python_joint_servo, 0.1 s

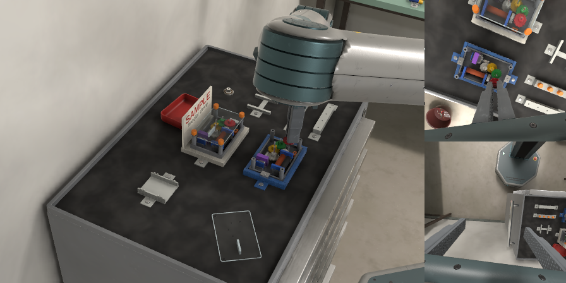R joints -42 137 78 106 -50 101 -116, 471 -225 416, 0 0 -100, 0 100 0, 128. L joints 113 50 -124 132 -90 68 112, 455 254 60, 0 0 -100, 57 -82 0, 8. Torso joints 790. Base. Camera 121 1153 858, 38 -65 -66, -85 -53 3
right.servo_j([-0.727, 2.396, 1.362, 1.855, -0.879, 1.760, -2.030])
right.gripper.move(0.128)
left.servo_j([1.975, 0.875, -2.172, 2.302, -1.569, 1.191, 1.956])
left.gripper.move(0.008)
torso.move(0.790)
base.move(0.000, 0.000, 0.000)

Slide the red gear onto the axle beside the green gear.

left.servo_j([1.968, 0.873, -2.175, 2.301, -1.578, 1.187, 1.959])
left.gripper.move(0.006)
